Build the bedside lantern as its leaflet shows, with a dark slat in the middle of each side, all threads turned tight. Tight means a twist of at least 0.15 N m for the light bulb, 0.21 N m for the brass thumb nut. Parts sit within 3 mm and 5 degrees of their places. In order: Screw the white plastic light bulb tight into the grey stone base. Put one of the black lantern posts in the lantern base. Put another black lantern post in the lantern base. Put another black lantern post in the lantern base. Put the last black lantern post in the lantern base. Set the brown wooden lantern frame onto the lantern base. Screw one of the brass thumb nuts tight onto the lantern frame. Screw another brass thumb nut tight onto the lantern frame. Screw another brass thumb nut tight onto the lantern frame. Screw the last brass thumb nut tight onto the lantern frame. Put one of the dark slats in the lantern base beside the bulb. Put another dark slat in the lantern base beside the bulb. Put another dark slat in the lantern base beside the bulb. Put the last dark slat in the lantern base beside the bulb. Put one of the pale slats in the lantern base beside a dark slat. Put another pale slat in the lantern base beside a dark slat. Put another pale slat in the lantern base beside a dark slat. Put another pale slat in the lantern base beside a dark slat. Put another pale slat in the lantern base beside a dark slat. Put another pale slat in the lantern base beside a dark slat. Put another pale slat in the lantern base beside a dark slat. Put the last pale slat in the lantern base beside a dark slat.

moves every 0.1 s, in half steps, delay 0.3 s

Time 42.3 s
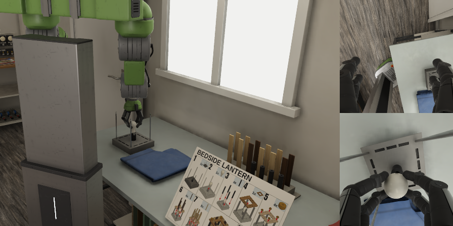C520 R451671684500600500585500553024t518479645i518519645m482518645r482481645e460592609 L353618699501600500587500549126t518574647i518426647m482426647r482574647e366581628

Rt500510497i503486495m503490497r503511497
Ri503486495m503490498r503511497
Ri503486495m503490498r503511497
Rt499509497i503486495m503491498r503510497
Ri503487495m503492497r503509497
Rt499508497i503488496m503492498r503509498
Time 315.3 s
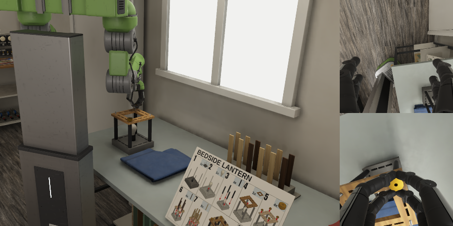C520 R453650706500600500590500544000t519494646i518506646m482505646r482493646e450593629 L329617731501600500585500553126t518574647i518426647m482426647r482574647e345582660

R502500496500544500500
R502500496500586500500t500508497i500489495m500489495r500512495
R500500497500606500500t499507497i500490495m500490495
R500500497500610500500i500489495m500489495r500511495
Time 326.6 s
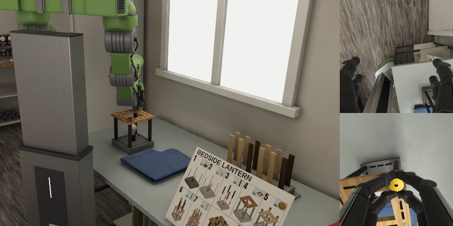C520 R453651706500600500583500556000t519494646i518506646m482504646r482497645e450614633 L329617731501600500585500553126t518574647i518426647m482426647r482574647e345582660

R503496497500488500500t500497500i500505500m500504500r500495500
R503496497500450500500i500501500m500501500r500499500
R500498497500412500500
R500500497500394500500
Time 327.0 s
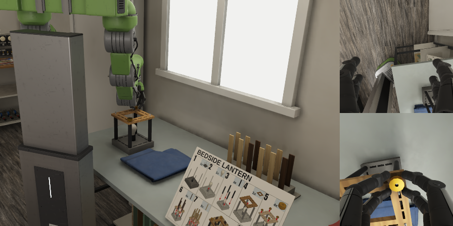C520 R453651706500600500583500556021t519482646i518519646m482518647r482481646e450614633 L329617731501600500585500553126t518574647i518426647m482426647r482574647e345582660

R502498496500390500500
R502498496500390500500
R502498499500390500500
R502498499500390500500
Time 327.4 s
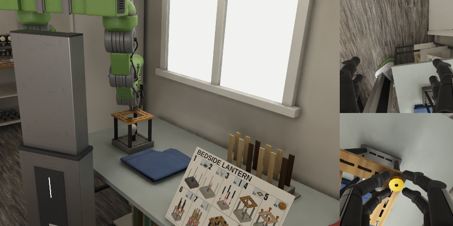C520 R453651706501600500522500598021t518481646i518519646m482518647r482481646e450612633 L329617731501600500585500553126t518574647i518426647m482426647r482574647e345582660

R500500497498390501500
R502500496500390500500
R502498496500392500500
R502498499500392500500
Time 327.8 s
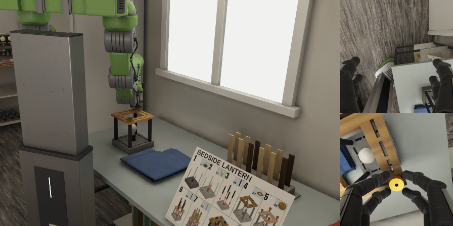C520 R453651706500600500443500582021t518481646i518519646m482518647r482481646e450611632 L329617731501600500585500553126t518574647i518426647m482426647r482574647e345582660

R500498497500390500500
R502498496500390500500
R500498497500390500500
R502498499500390500500
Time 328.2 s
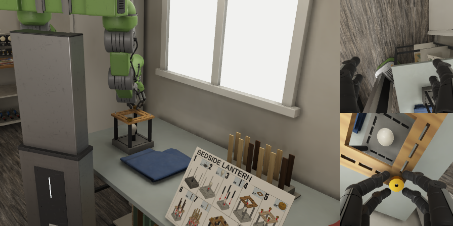C520 R453651706500600500403500524021t518481646i518519646m482518647r482481646e450609632 L329617731501600500585500553126t518574647i518426647m482426647r482574647e345582660

R500500497500392500500
R502500496500392500500
R503498497500390500500
R502498499500390500500
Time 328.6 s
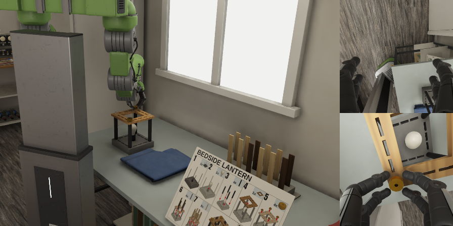C520 R453651706500600500417500445021t518481646i518519646m482518647r482481646e450607631 L329617731501600500585500553126t518574647i518426647m482426647r482574647e345582660

R500498497500390500500
R499500496500392500500
R500498497501390502500
R503498497501390502500
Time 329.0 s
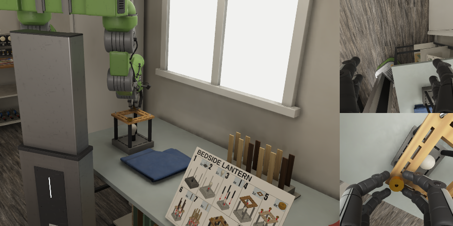C520 R453651706500600500494500400021t518481646i518519646m482518647r482481646e450603631 L329617731501600500585500553126t518574647i518426647m482426647r482574647e345582660

R503500497500390500500
R500498497500390500500
R500498497500392500500t500502500i500498500m500497500r500502500
R503498497502392499500t500504500i500496500m500495500r500504500
